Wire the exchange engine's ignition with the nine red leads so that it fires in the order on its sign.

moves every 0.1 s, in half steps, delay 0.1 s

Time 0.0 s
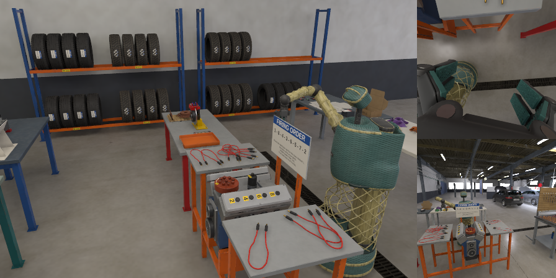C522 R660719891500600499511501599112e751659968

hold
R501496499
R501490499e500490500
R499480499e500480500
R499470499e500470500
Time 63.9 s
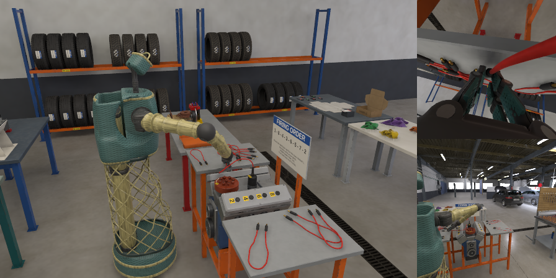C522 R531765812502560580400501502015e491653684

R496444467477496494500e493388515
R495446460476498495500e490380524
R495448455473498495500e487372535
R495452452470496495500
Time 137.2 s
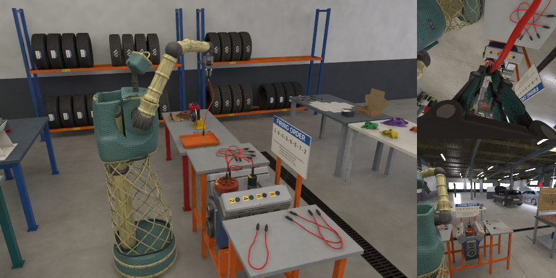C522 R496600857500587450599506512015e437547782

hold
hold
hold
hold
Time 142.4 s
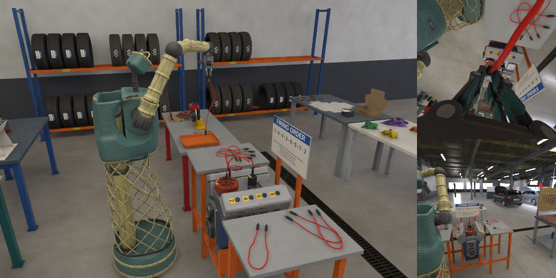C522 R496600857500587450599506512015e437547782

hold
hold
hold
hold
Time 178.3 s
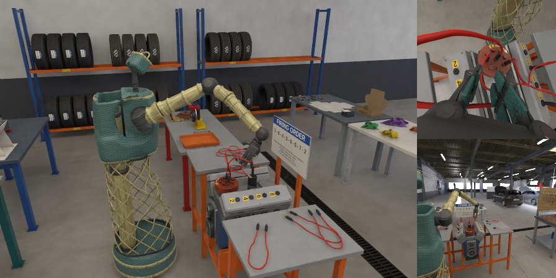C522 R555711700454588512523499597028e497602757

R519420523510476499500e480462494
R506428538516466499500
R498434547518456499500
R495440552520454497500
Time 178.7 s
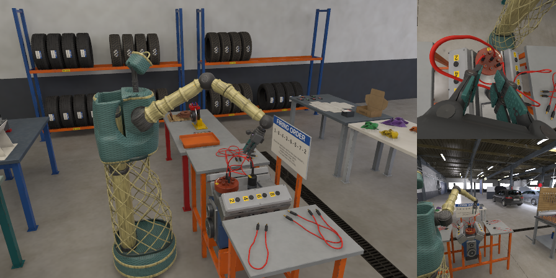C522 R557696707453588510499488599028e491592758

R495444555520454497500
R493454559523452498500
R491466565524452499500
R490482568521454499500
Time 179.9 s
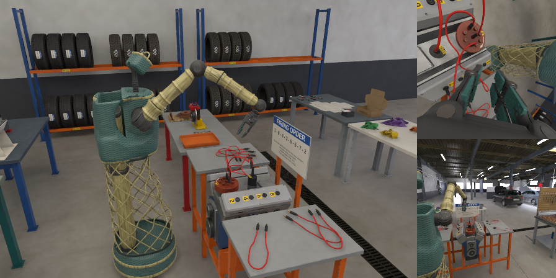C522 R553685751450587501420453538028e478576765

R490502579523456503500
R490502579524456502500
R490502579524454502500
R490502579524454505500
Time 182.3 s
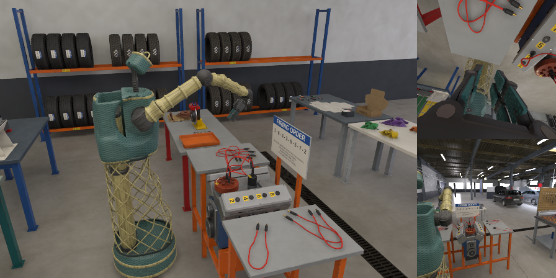C522 R542687845445582485524499403028e488594784

hold
R500500500
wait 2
R500500500
R500504497499498499500
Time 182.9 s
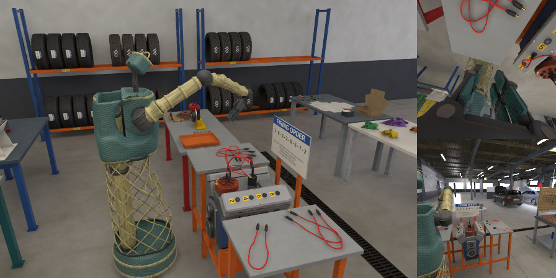C522 R542687846444582486525500403028e488595784

R500512494499490499500
R500524492496480499500e506512509
R503536486494472497500e510518513
R506546480493462498500e507522518
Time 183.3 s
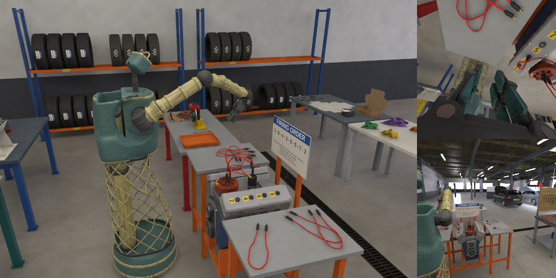C522 R542690844447582478535498406028e489596786

R506550477490452498500e507526527
R509556478487446498500e507530533
R513556479486440503500e505532537
R517554478483436505500e505534537
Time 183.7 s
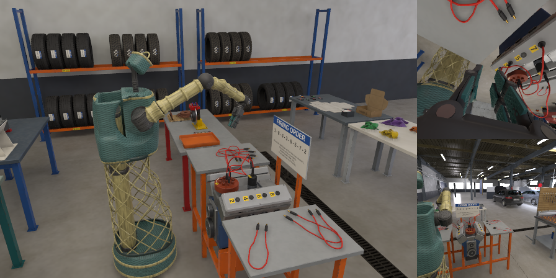C522 R545702839459580456565491425028e490601790

R520554481482434507500e504536538
R523548486480434508500e502536537
R523542495480436511500e502536537
R521536502479440512500e501534535
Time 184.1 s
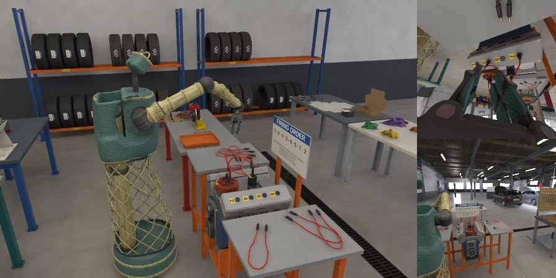C522 R550714835485569429595490470028e492611800

R521532505479444512500e501532530
R520524509480452511500e498526527
R515518510484460510500e500522523
R513514510487468507500e498516518
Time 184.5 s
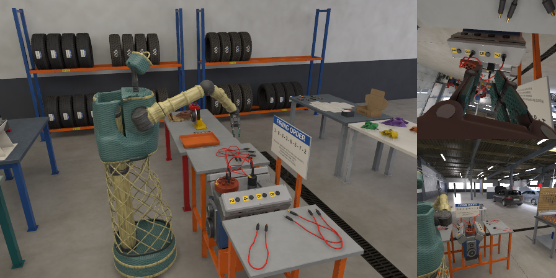C522 R554719837505559419600496503028e492616804

R507510507490478504500e498512513
R503506506494488503500
hold
R500498500
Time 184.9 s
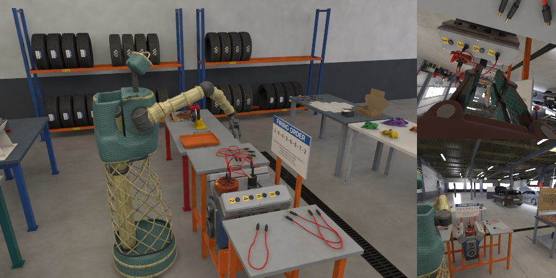C522 R555721838514554417599500517028e492619807

hold
hold
R500508500
R500520500
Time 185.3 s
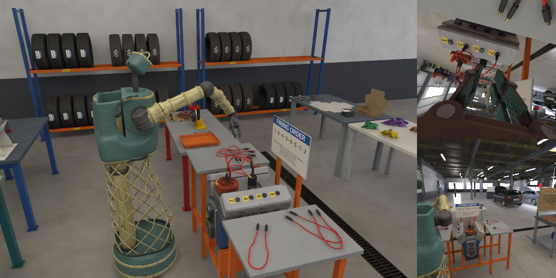C522 R555721838514554417599500517028e492619807

R500540500
R500556500
R499572499e514554512
R500582500e514562512
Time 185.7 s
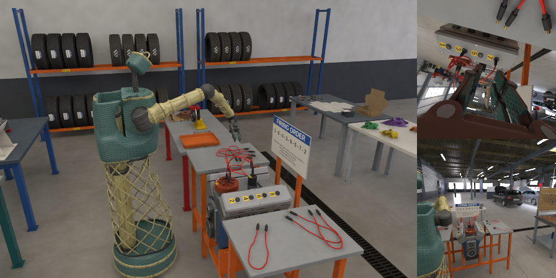C522 R555731838514554417599500517028e493624809

R499590501e512570516
R499590501500500500500e510570510
R497578500
R499564499
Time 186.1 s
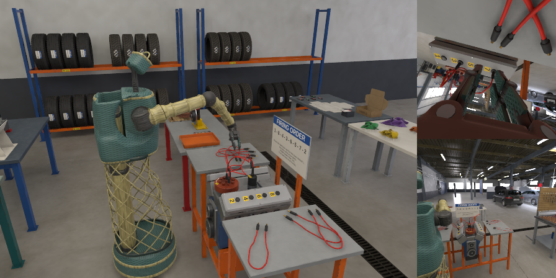C522 R556752838513554417599500516028e496642812

R499542499
R500524500
R500512500
R500504500
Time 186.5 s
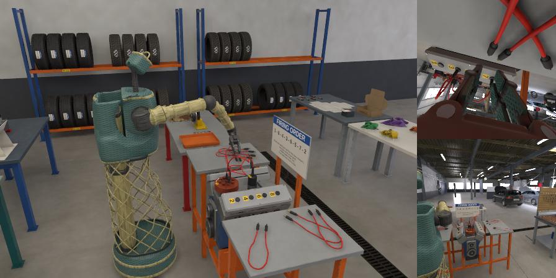C522 R556758838514554417599500516028e496647814

hold
hold
R506504492507502502500
R513510479516504502500
R526518461525506503500
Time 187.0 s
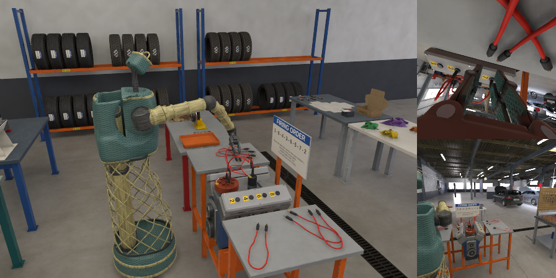C522 R556759837513555418599500516028e496647813

R533524451532506505500e535482410
R533526448535508505500
R529526455532508505500
R517526472521504502500
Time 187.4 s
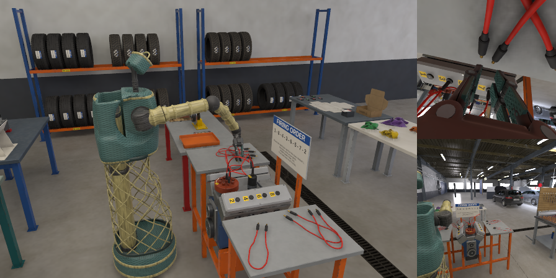C522 R563765826507574433599500510028e504644792

R510530487511502500500
R506528497504500501500
R506524497
R511514500
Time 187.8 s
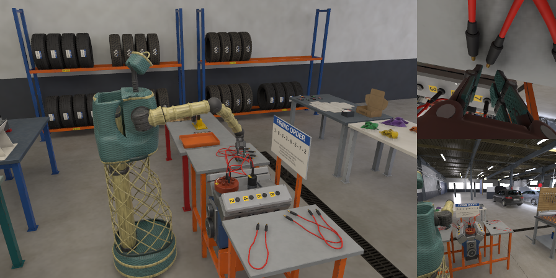C522 R565771824505579439600500509028e505647789

R521504502
R528500506
R530498505e503524503
R524484505
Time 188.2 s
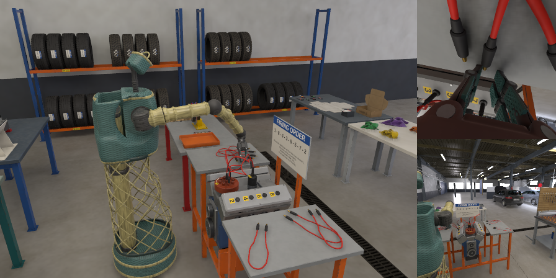C522 R570772824505579439600500509028e505651791

R511472503497500497500
R490466513489498497500
R471468525477496497500
R457476536469496497500
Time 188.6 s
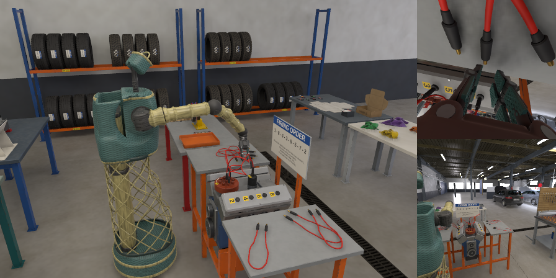C522 R572767825506577436600500510028e505649793

R448482539465494495500
R447482540462494495500e466520580
R451482536465496495500
R461488529472496497500
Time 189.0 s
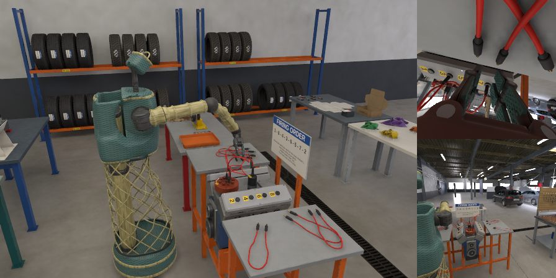C522 R562762833511559420599500514028e498650809

R474490519480498497500
R487496510490498498500
R496498501
hold
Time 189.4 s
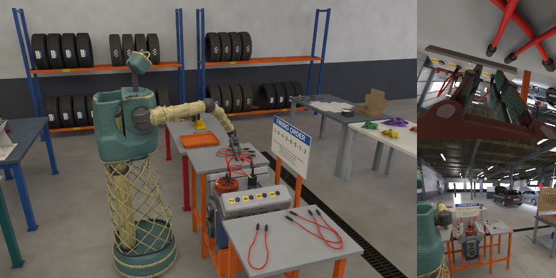C522 R556760838514546412599500516028e494653818

hold
R499500501
hold
R499502501
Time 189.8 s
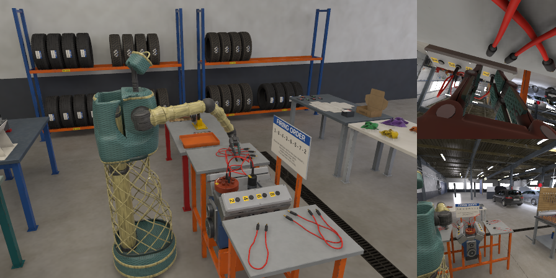C522 R556760838514546412599500516028e494653818

R496508499504502501500
R490516496510502502500
R489526494513500502500
R487534496514500503500
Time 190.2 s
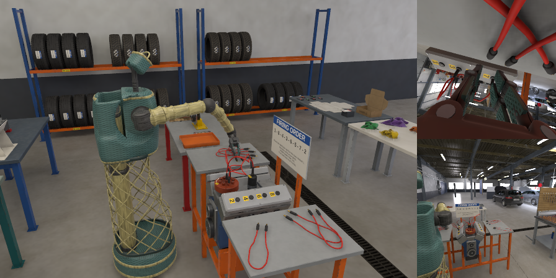C522 R555763837513550414599500515028e495653816

R492534497510502502500
R496528499e506520492
R497520500
R500512500
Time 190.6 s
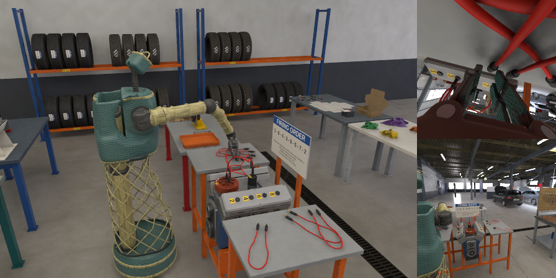C522 R553769837512554417599500515028e496655814

hold
R500502500
hold
hold
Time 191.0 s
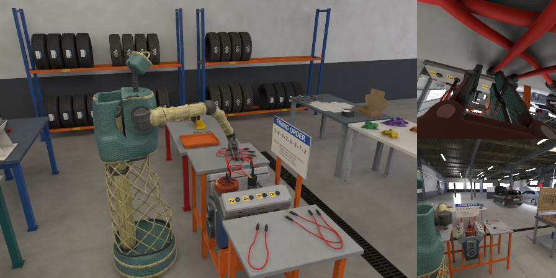C522 R553771837512554417599500515028e496657814

hold
R499500501500500500472
hold
hold
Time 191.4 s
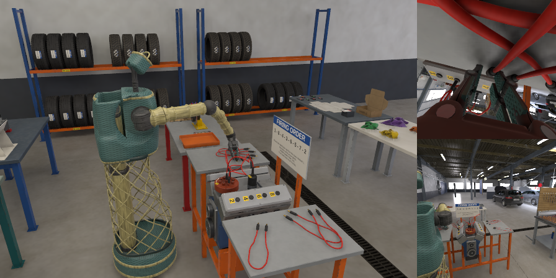C522 R553771837512554417599500515022e496657814

hold
hold
hold
R499490499
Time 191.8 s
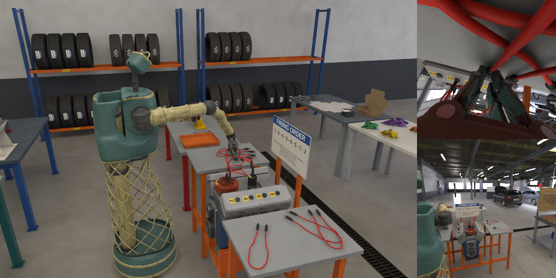C522 R553771837512554417599500515015e496657814

R499478499
R497458500503500500500
R494440500
R489416500506500500500e503420475
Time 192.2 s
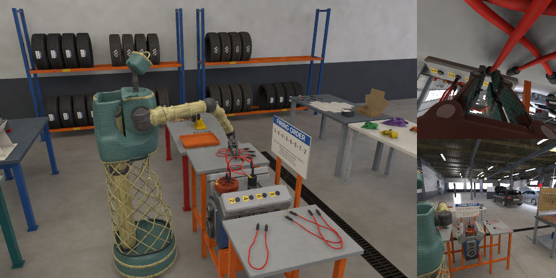C522 R553765837513555418599499515015e496652813

R482398498506500500500e499402467
R477388497507502499500e494392462
R473382498510502499500e489390463
R470380498510502499500e484390457
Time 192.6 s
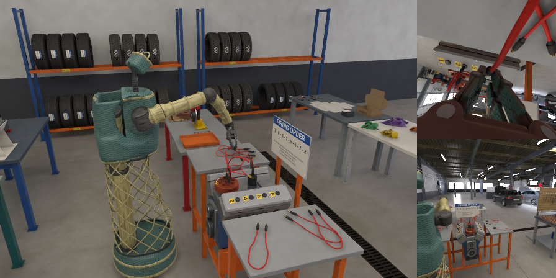C522 R549743837514559421599498515015e496632807

R470380498510502499500e479396456
R472382497508504500500e475400454
R472382497508504500500e472406454
R470380498510502499500e470410451
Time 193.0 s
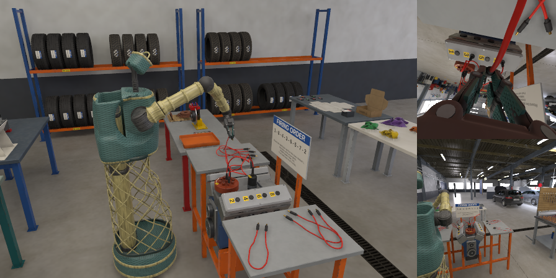C522 R542718836514565425599495514015e491608798

R469380500511502500500e465412450
R470380501511502500500e463418450
R472380500510502499500e461424451
R470382498510502499500e461428451
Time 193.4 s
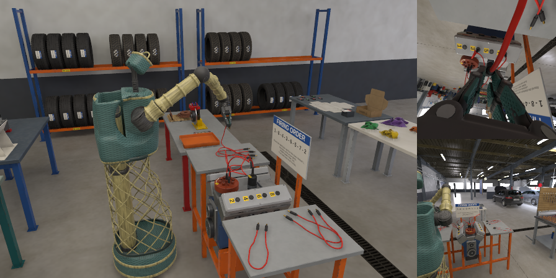C522 R536692836514571431599493513015e484589787

R472380497510502499500e458430451
R470376498510502499500e455434451
R469378500510502499500e454440453
R472380500510500499500e454446455
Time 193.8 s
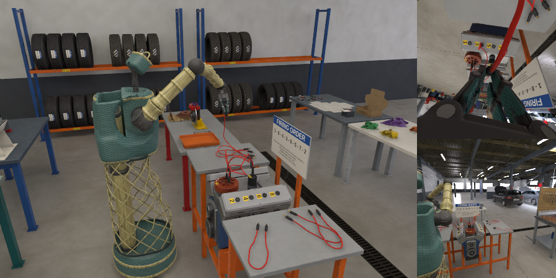C522 R529663836515576437599490512015e472571774

R472384500510500499500e457450458
R472382500510502499500e457454458
R470380501511502500500e457458461
R470382498510502499500e455462465
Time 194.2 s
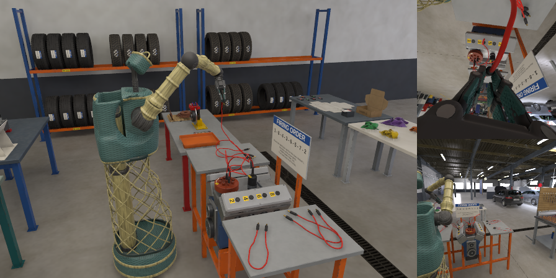C522 R522638835515581443599489510015e462561765

R472384500510500499500e455464468
R472384500510500499500e458466471
R472384500510502499500e461470474
R473398501508502500500e465476481
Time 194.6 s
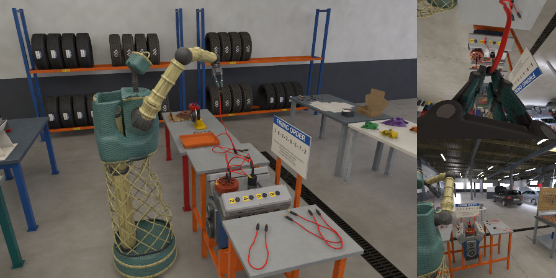C522 R517616835516584449599487509015e455555760

R479420501507500499500e473482487
R487446501504500499500
R493466501503500500500
R497484500
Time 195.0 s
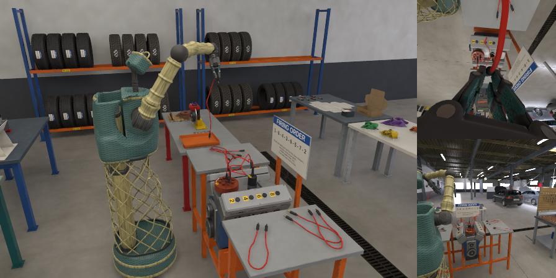C522 R513600835517586453599486508015e449550757

hold
hold
hold
hold
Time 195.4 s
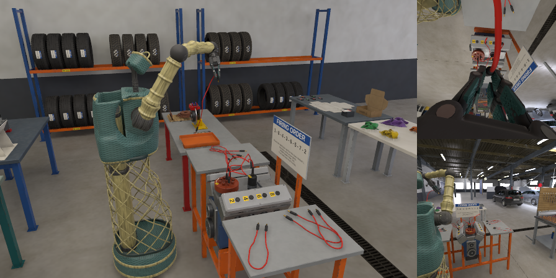C522 R513599835517587453599486508015e448550757

hold
hold
hold
hold
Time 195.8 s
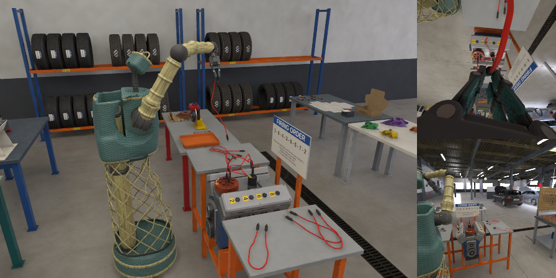C522 R513599835516586453599486508015e448550757

hold
hold
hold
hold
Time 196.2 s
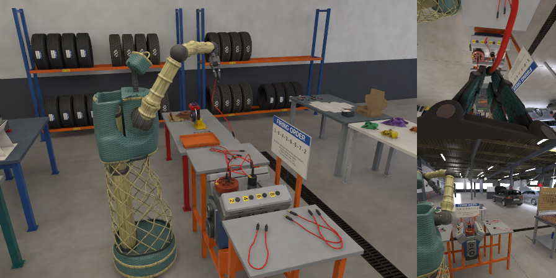C522 R513599835516587453599486508015e448550757

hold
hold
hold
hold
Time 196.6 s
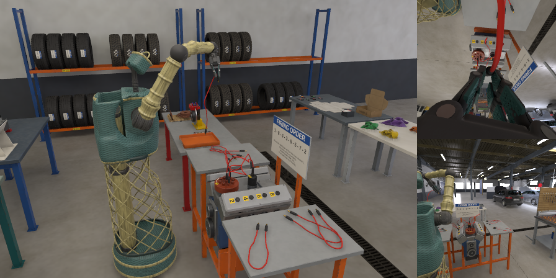C522 R513599835517587453599486508015e448550757

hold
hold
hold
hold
